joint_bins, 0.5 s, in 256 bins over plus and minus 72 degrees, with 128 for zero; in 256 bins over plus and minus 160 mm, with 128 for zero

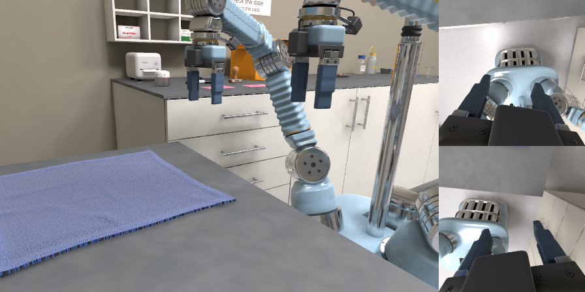R joints 27 7 52 75 -25 108 2, 411 -243 848, 0 0 -100, 28 -96 0, 69. L joints -45 13 4 71 -15 110 31, 348 41 878, 0 0 -100, -25 -97 0, 69. Torso joints 184. Camera 794 441 954, -51 -81 -28, -85 53 2

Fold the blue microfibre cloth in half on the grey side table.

120 152 134 114 107 127 64 91 146 144 132 118 123 117 51 90 128
